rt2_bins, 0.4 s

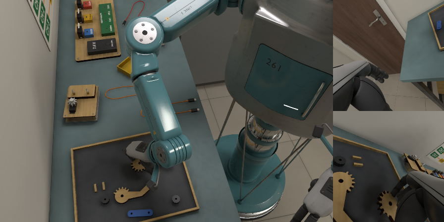R 506 -217 32, 0 0 -100, 2 -100 0, 25, tips 16 20 106, 16 75 107, 6 44 63. L 393 194 150, 0 0 -100, -100 0 0, 96, tips 15 12 123, 21 -106 124, 4 -106 125. Base. Camera 742 67 814, -46 -36 -81, -62 79 0

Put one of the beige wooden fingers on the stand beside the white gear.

0 128 128 145 128 128 128 229 128 128 128 128 128 128 128 128 128 128 128 128 128 128 128 0 128 128 128 128 128 128 128 128 128 128 128 128
